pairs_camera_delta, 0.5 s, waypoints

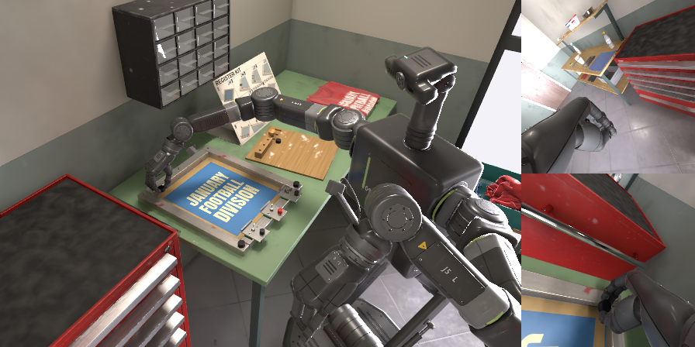R -349 47 1385, -4 79 61, -79 35 -50, 16, tips 14 31 124, 24 62 125, 7 62 126, -10 42 56, -22 42 51. L 79 227 650, -5 79 61, 87 -27 41, 0, tips 13 -49 121, 21 -45 123, 5 -50 125, -12 -51 122, -28 -88 110. Base. Camera 975, 5 -79 -61

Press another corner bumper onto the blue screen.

R: position x=-3 y=+5 z=+2 rotation rx=+0.1 ry=-0.2 rz=+0.4 grip=-15 thumb thumb_x=+1 thumb_y=+14 thumb_z=-4 index index_x=-1 index_y=-6 index_z=-2 middle middle_x=-1 middle_y=-7 middle_z=-3 ring ring_x=+0 ring_y=+0 ring_z=+0 little little_x=+1 little_y=+0 little_z=+0 | L: position x=+0 y=+0 z=+0 grip=+1 thumb thumb_x=+8 thumb_y=-33 thumb_z=-23 index index_x=-2 index_y=+18 index_z=-10 middle middle_x=+0 middle_y=+12 middle_z=-6 ring ring_x=+0 ring_y=+0 ring_z=+0 little little_x=+0 little_y=+1 little_z=+1 | base forward=+0 left=+0 turn_left=+0.0
